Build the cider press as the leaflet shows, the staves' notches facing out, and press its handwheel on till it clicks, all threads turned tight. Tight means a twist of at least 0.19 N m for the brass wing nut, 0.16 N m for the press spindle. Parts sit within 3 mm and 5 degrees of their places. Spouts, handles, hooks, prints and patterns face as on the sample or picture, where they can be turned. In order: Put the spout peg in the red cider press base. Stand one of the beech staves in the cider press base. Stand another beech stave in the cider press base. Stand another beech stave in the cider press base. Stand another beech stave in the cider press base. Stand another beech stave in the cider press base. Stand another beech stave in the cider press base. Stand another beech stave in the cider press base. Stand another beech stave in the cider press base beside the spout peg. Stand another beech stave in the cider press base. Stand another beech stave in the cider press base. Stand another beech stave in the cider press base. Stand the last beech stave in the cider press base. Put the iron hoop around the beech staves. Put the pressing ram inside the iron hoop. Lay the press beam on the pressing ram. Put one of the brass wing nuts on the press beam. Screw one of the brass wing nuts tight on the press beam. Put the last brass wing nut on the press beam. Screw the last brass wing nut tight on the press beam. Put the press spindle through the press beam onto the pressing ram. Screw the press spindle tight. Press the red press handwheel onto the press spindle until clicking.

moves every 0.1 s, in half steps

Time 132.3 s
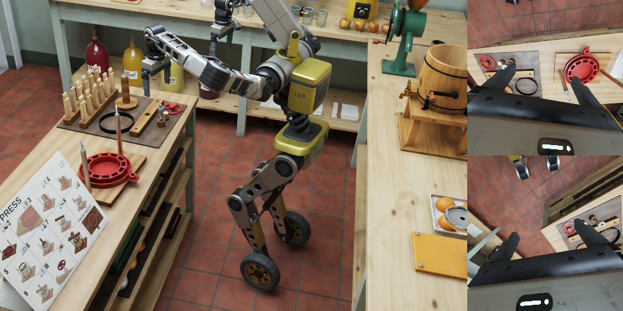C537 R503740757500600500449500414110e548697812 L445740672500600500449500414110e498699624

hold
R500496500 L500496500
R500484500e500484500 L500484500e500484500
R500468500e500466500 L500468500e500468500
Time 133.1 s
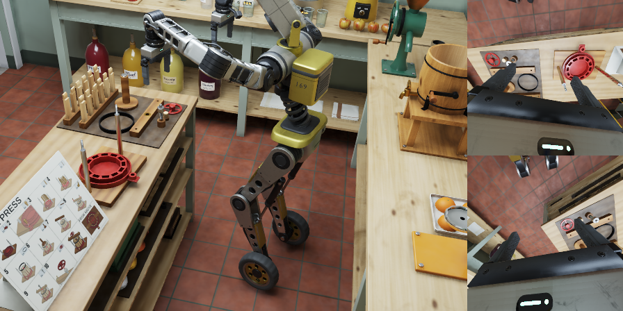C537 R503728757500600500449500414110e548686812 L445728672500600500449500414110e498687625

R500456500e500456500 L500456500e500456500
R500456500e500458500 L500456500e500456500
R500460500e500458500 L500460500e500458500
R500460500e500458500 L500460500e500460500
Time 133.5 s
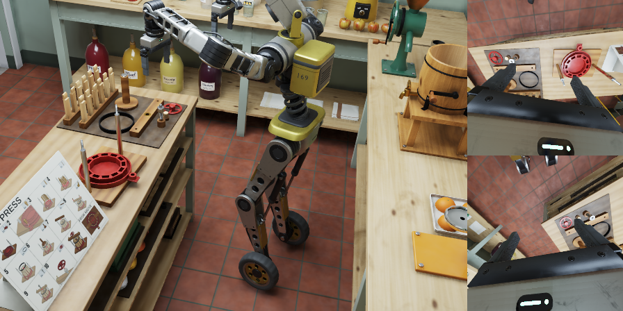C537 R503718757500600500449500414110e548677812 L445718672500600500449500414110e498678625

R500464500e500460500 L500464500e499462499
R500474500e497466503 L500474500e499468496
R500490500
hold
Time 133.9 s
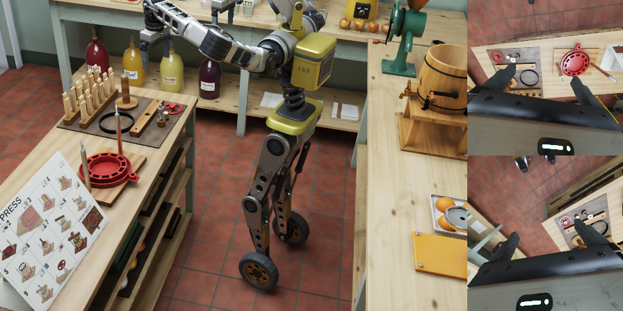C537 R503713757500600500449500414110e548670812 L445713672500600500449500414110e498671624

hold
hold
hold
B501500501
B505500509
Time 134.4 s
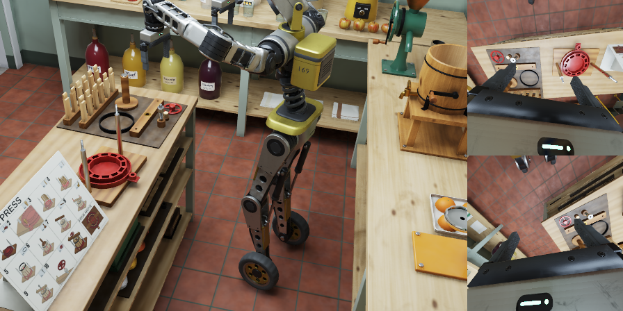C537 R503714757500600500449500414110e548670812 L445714672500600500449500414110e498672624

B513500523
B522501539
R496502499 L497502500 B530501552
L497502497 B535502562
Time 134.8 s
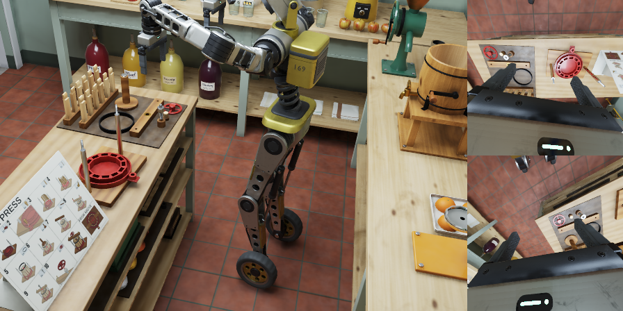C537 R494713754500600500456500410110e530670813 L444713664500600500456500410110e501672620

R499500499 L500500497 B539502568
B541503572
B540503571
B537503567
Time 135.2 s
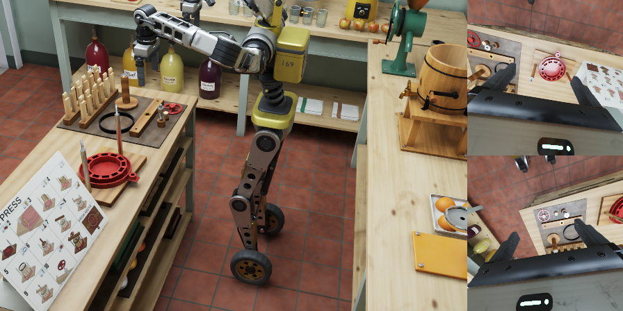C537 R470714741500600500478500402110e495670807 L442713642500600500478500402110e507672613

B533502559
B527501548
B520500534
B511500519
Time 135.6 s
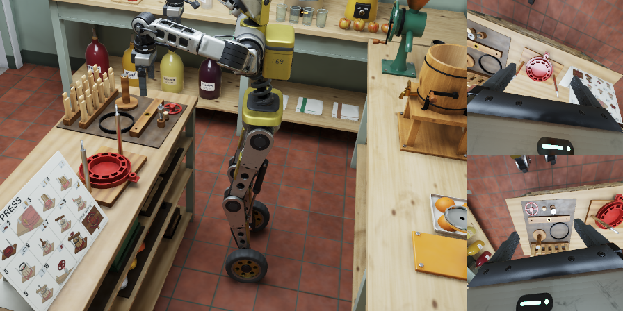C537 R457714730500600500493500400110e472670799 L443714628500600500493500400110e512672609

L501498501
R503498503 L500498503
hold
hold
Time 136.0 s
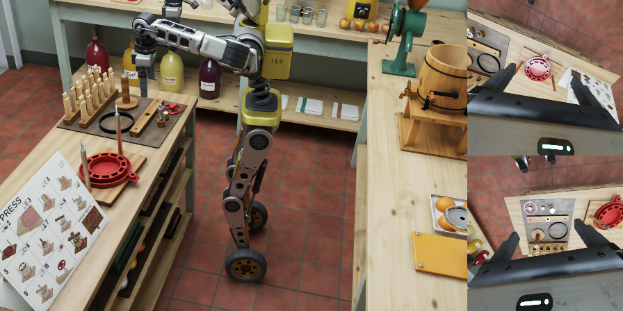C537 R456713729500600500494500400110e470670799 L444713627500600500494500400110e512672609

hold
hold
hold
hold
R499512501500504500460
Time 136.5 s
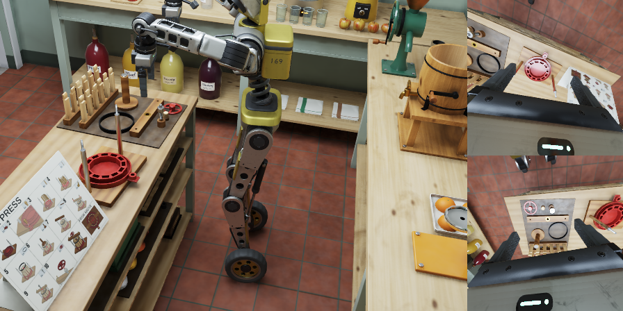C537 R456713729500600500494500400110e470670799 L444713627500600500494500400110e512672609

R494526503500512500460
R490550507500522500460
R487568507500530500469
R486576508500536500500
